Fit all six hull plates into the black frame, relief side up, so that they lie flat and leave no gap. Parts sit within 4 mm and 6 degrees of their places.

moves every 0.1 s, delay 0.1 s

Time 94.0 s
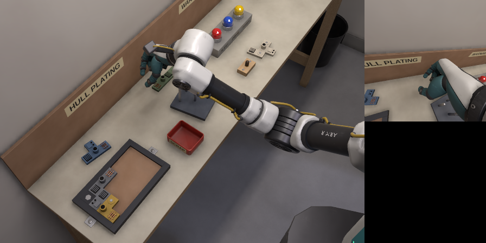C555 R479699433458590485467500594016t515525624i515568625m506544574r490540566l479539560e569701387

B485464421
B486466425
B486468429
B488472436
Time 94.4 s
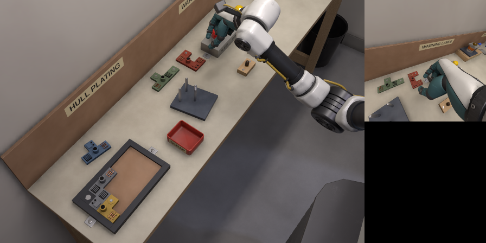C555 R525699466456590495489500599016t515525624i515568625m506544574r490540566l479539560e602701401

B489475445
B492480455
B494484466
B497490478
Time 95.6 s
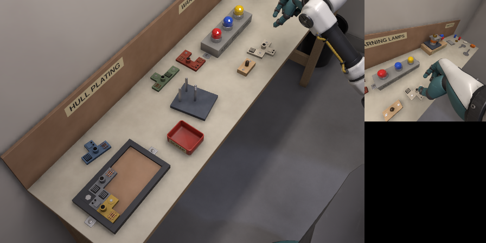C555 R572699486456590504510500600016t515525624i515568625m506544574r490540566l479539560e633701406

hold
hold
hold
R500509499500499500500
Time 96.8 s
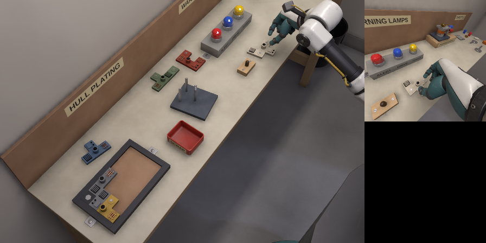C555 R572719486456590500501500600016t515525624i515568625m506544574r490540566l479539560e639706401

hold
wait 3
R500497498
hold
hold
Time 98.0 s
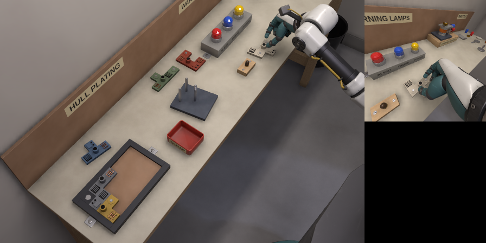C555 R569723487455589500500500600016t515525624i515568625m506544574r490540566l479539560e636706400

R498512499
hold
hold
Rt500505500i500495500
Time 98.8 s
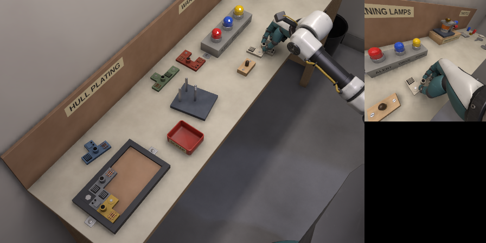C555 R568728487455589500500500600009t515530624i515564625m506544574r490540566l479539560e634708398

Rt500504500i501494500
Rt500501500i500499500
Rt500505498i500495498m500500499
Rt501509497i501491497m500500497r500500497l501500498
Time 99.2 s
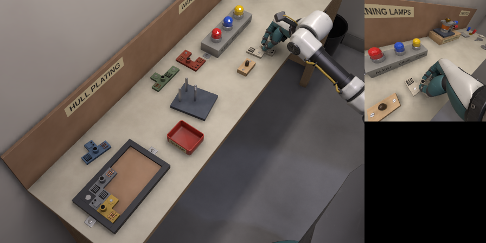C555 R568728487455589500500500600005t515532625i516560626m506544574r490540566l479539560e634708398

Rt501510497i502490497
Rt501510497m500500497r500500497l501501497
Rm500500497r500500497l501500497
Rm500500497r500500497
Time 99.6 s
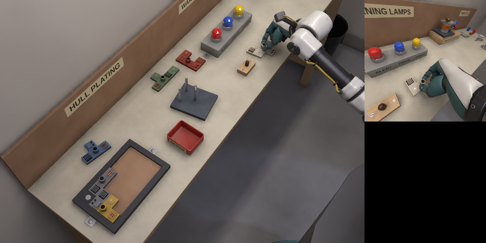C555 R568728487455589500500500600003t515533624i516559626m506544571r490540563l479539557e634708398

Ri501490497m500500497r500500497l500500498
Rm500500497r500500497l500500498
hold
R500491498m500500497r500501497l500501498
R499478498500499500500
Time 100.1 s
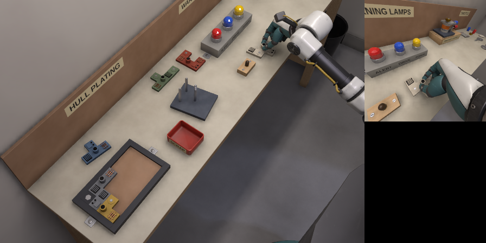C555 R568728487455589500500500600003t515533624i516559626m507544567r490540559l479539554e634708398

R496462495500495500500m500500497l500501498
R491449491500490500500
R485446484500486500500m500501498r499501499l500501499
R478449478500484500500
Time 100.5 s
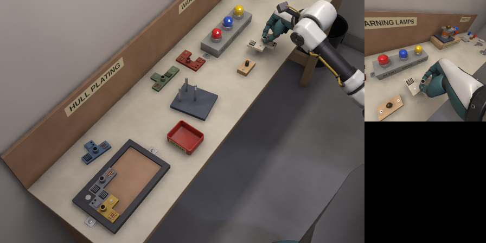C555 R566716486455589498494500600003t515533624i516559626m507544564r490541557l479540552e634705402

R470459470500482500500
R464471464500482500500r500502499
R460483460500483500500
R459491459500484500500
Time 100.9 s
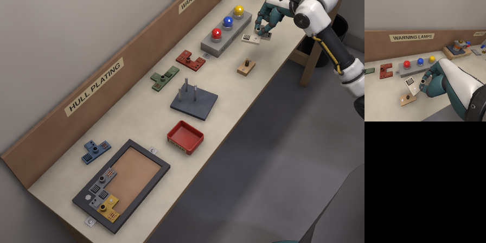C555 R556701476457590488473500596004t515533624i516559626m507545563r490542556l478541551e626702404

R464495463500486500500
R473498472499490500500
R484498483500494500500
R494498492
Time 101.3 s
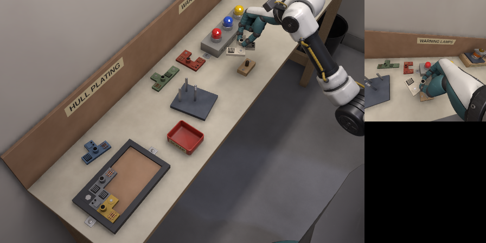C555 R542699462460590480456500590004t515533624i516559626m507545563r490543556l478541551e614703399

R499498497
hold
hold
hold
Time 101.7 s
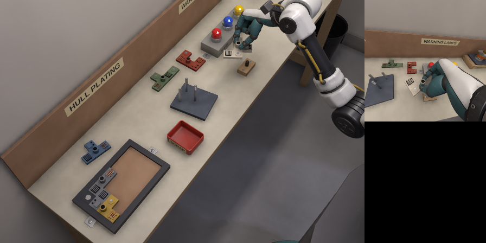C555 R541699460461590480454500589004t515533624i516559626m507545563r490543556l478541551e612703398

hold
B500501503
B501502514
R500498498 B501505529
B502508543
B503511556
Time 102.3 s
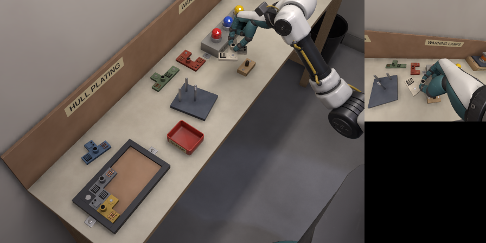C555 R537699458461590478451500587004t515533624i516559626m507545563r490543556l478541551e608703397

B503512566
B503513572
B503514576
B503514575
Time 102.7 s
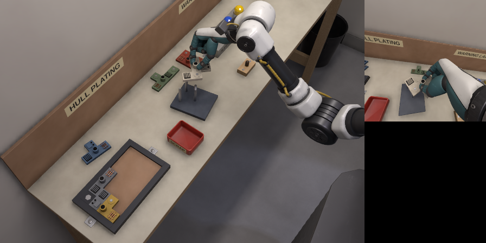C555 R505699437466590471435500576004t515533624i516559626m507545563r490543556l478541551e588703392

B503513573
B503512566
B502510555
B502508542
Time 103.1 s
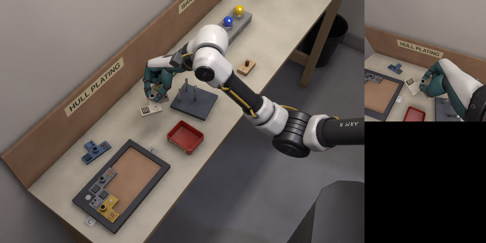C555 R477699409473590465421500561004t515533624i516559626m507545563r490543556l478541551e568703382

B501505528
B501502513
hold
hold
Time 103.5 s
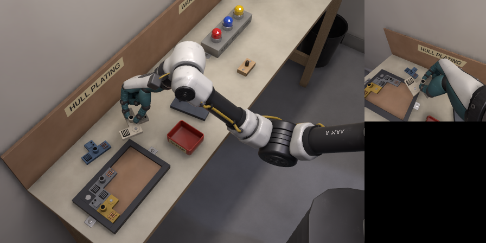C555 R467699395476590463416500554004t515533624i516559626m507545563r490543556l478541551e560703376

hold
hold
hold
R498503488500496500500
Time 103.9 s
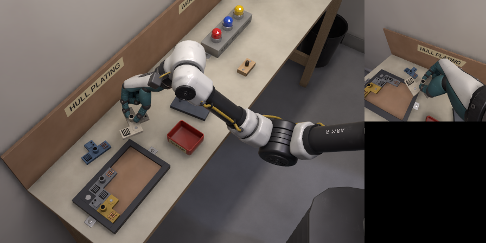C555 R467699396476590463416500554004t515533624i516559626m507545563r490543556l478541551e560703376

R495509477500492500500
R491517462500486500500
R488520453500483500500
R487523447500480500500
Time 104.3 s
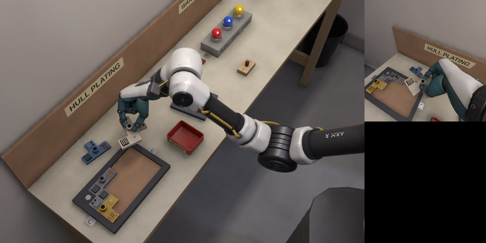C555 R466701390479590461412500548004t515533624i516559626m507545563r490543556l478541551e558705372

R487523446500480500500
R487524445500480501500t502510498l500501500
R487524448500481501500
R491525462500486500500
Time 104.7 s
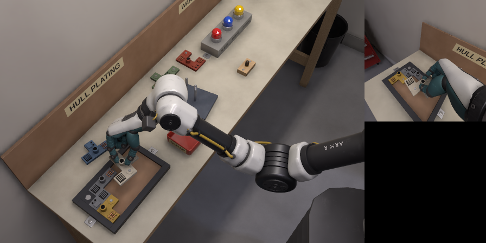C555 R460712368491590457402500521004t516533624i516559626m507545563r490543556l478541551e555706359

R495523479500492500500
R499516492
R501507497
hold
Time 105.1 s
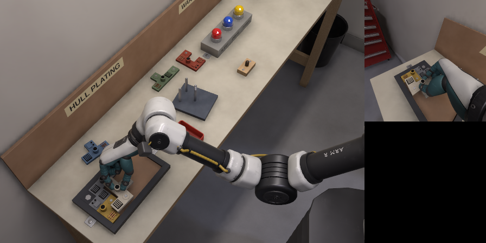C555 R458721358497590456400500508004t516533625i516559626m507545563r490543556l478542551e554706353

hold
hold
R500499500500496500500
R499501501500492500500
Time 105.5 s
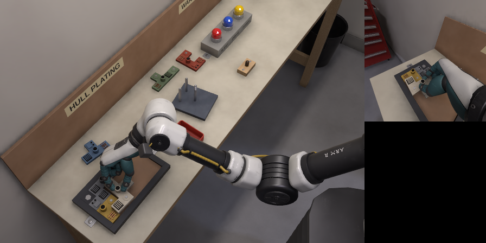C555 R458722357497590456400500508004t516533625i516559626m507545563r490543556l478542551e554706353

R499503501
R500504499500497500500
R501504499
R502504498
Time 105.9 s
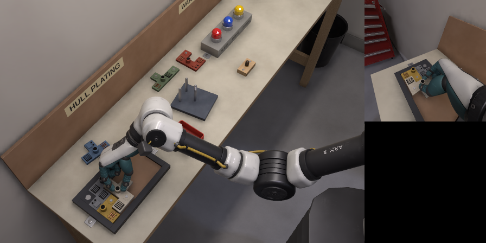C555 R457724358500590455400500500004t516533625i516559626m507545563r490543556l478542551e553705355

R501503497
R500502495
R500500496
hold
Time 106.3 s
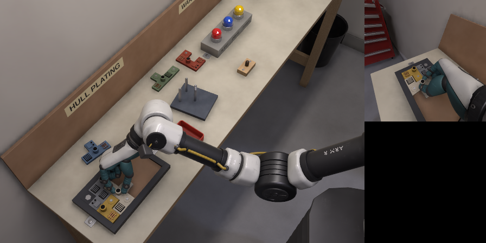C555 R457725357500590455400500500004t516533625i516559626m507545563r490543556l478542551e554705355

R501499498
R500499498500499500500
hold
hold
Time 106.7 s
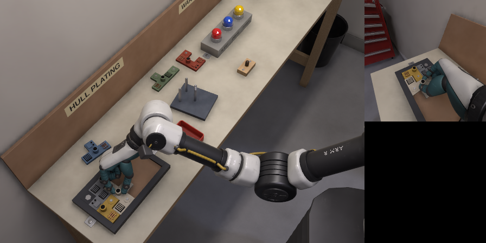C555 R457725357500590455400500500004t516533625i516559626m507545563r490543556l478542551e554705354

R501498499t501508498i501493498
Rt500503499i500498499
R501497498t500499500i500501500
R501496498t500497500i500503500
R501494499t500495500i499505500
R501492500t500492500i499508500m500498503r500498504l501498503
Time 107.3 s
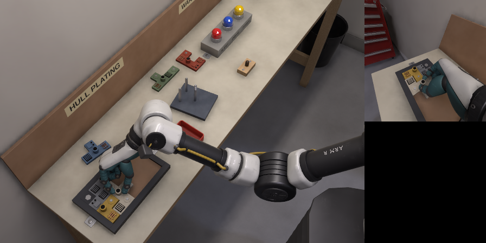C555 R457725357500589455400500499008t516531625i516561626m507545563r490543556l478542551e554705354

R501486504t500495500m500499504r500499503l500499503
R502482507i500503500m500499508r500498507l500499504
R502485506r500499504l500499502
Rm500500503r500500504l501498504
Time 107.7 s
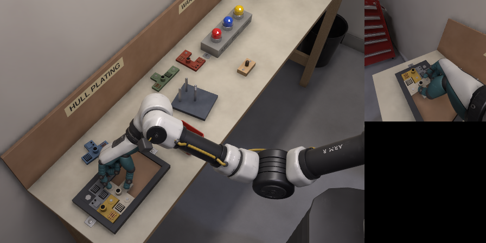C555 R458720359500590455400500500016t515525625i515568626m507543569r490541561l478541555e553704356

Rt500501500m499500502r500500502
Rm499500502r500500502l501499503
Rr500500502
Rm500500502r500500502l500500502
Rm500500502r500499501
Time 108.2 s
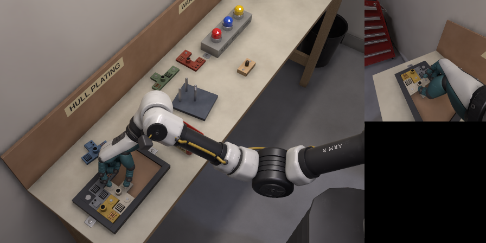C555 R458720359500590455400500500015t516526625i515568626m506543572r490541564l479539558e552704357

R501499499r500499501
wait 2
R498498507500505500500
R493498517500510500500
R488498530500517500500
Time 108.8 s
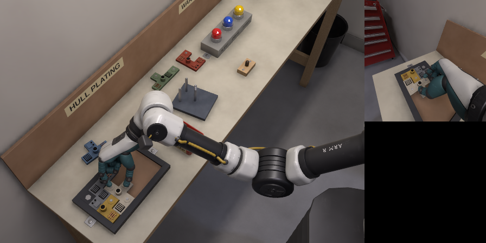C555 R458720360500589455400500501015t516526625i515568626m506543574r490540566l478539560e553704357

R484498538500521501500
R482498543500525501500
R481497543500525501500
R481497542500525500500
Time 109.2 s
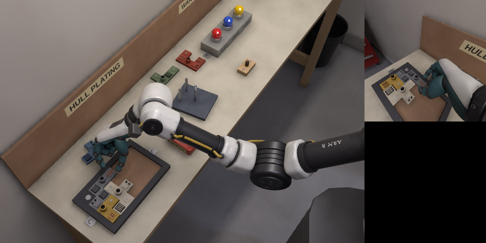C555 R451720374488589456404500527015t516526625i515568626m506543574r490540566l478539560e552702361

R482497539500523500500
R486497530501519500500
R491498520501513500500
R496498510
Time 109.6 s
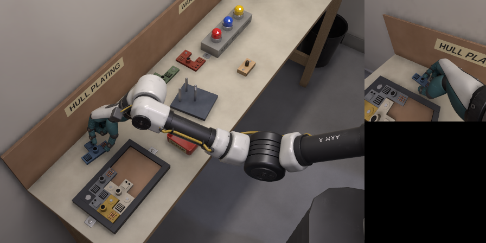C555 R444719389476589461416500554015t516526625i515568626m506543574r490540566l478539560e548698364

hold
hold
hold
R495507493
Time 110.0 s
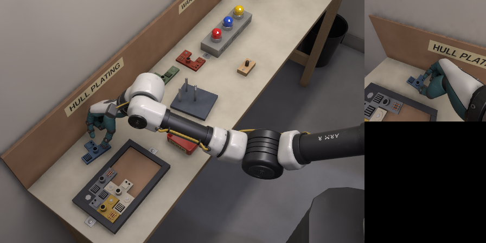C555 R442719392474589463419500558015t516526625i515568626m506543574r490540566l478539560e547697365

R490515490
R490521490
R495519494500501501500
R499512497
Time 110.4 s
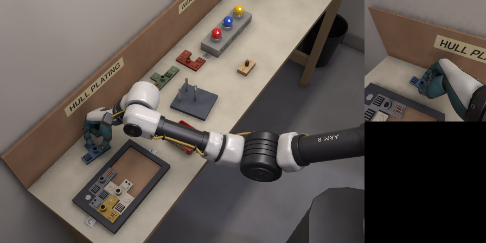C555 R439724390474589463419500558015t516526625i515568626m506543574r490540566l478539560e545696363

hold
hold
Rt500507500i500495500
hold
